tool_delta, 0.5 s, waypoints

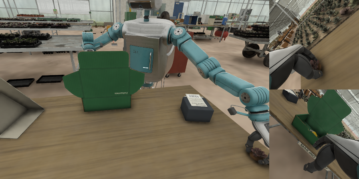R -260 355 865, 1 100 0, 26 0 -96, 68, tips 15 5 124, 21 88 125, 4 89 126. L 467 451 322, 0 100 -3, -31 3 95, 34, tips 15 -17 125, 21 -64 125, 4 -67 125. Base. Camera 1287, 2 49 87, 100 -3 0

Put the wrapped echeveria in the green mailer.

R500500500500500500501t500500500i500501500m500500500 L504510467500500500483t500492499i500504499m500503500 B500500500
